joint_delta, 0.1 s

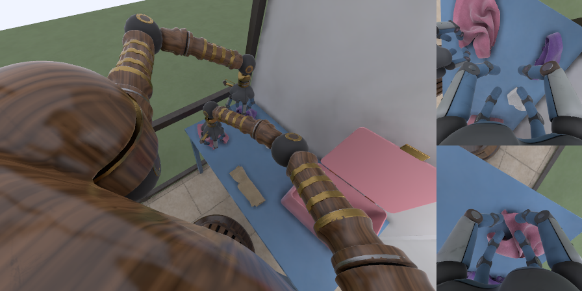R joints -30 68 -92 49 74 -74 30, 521 386 849, 0 0 -100, 63 78 0, 41, tips 0 -31 178, 31 0 179, 0 30 178, -31 0 178. L joints 48 94 -114 92 93 -66 -91, 719 330 999, 0 0 -100, 69 73 0, 60, tips 0 39 179, 40 0 179, 0 -40 179, -40 0 179. Torso joints 459. Base. Head 35 58. Camera 95 45 1685, 43 30 -85, 57 -82 0

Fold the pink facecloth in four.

R482489506462498514482501t500500500i500500500m500501500r500500500 Lt500500500i500500500m500500501r500500500 B500500500 E499500
